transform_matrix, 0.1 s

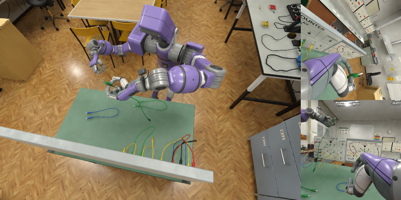R 377 -344 232, 22 62 -75, 88 20 42, 9, tips 18 30 106, 18 65 108, 6 43 74, -10 40 66. L 575 -29 532, -8 -99 -7, -85 4 52, 1, tips 18 -35 107, 21 -55 109, 7 -46 62, -11 -44 55. Base. Camera 794 314 1018, -41 -27 -87, -48 88 -4
right matrix: -0.416 0.883 0.217 0.377 0.756 0.202 0.623 -0.344 0.506 0.423 -0.751 0.232; gripper: 0.009; thumb: 0.018 0.030 0.106; index: 0.018 0.065 0.108; middle: 0.006 0.043 0.074; ring: -0.010 0.040 0.066
left matrix: 0.517 -0.852 -0.084 0.575 -0.103 0.036 -0.994 -0.029 0.850 0.522 -0.069 0.532; gripper: 0.001; thumb: 0.018 -0.035 0.107; index: 0.021 -0.055 0.109; middle: 0.007 -0.046 0.062; ring: -0.011 -0.044 0.055
base: 0.000 0.000 0.000

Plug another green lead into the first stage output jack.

right matrix: -0.416 0.883 0.217 0.378 0.754 0.202 0.625 -0.345 0.508 0.423 -0.750 0.231
left matrix: 0.517 -0.852 -0.084 0.575 -0.104 0.035 -0.994 -0.031 0.850 0.522 -0.070 0.532; gripper: 0.000; thumb: 0.020 -0.048 0.100; index: 0.021 -0.041 0.099
base: 0.005 -0.014 -0.086
